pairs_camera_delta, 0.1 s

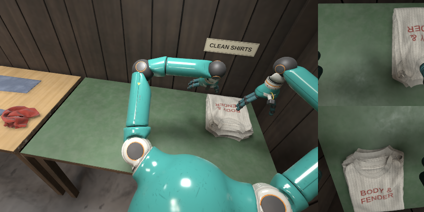R 454 17 776, -5 69 72, -97 -21 13, 126, tips 0 -76 145, 12 74 146, -12 74 146. L 238 -94 883, 3 21 98, 98 20 -8, 126, tips 0 75 145, 12 -74 146, -12 -74 147. Base. Camera 1652, 5 -72 -69

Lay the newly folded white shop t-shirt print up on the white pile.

R: position x=-2 y=-1 z=-4 rotation rx=-1.9 ry=-3.1 rz=-2.7 thumb thumb_x=+0 thumb_y=+0 thumb_z=+0 index index_x=+0 index_y=-1 index_z=+0 middle middle_x=+0 middle_y=+0 middle_z=+0 | L: position x=-1 y=-5 z=-1 rotation rx=-1.4 ry=-1.0 rz=-2.7 grip=-1 thumb thumb_x=+0 thumb_y=+0 thumb_z=+0 index index_x=+0 index_y=+0 index_z=+0 middle middle_x=+0 middle_y=+0 middle_z=+0 | base forward=+0 left=+0 turn_left=+0.0
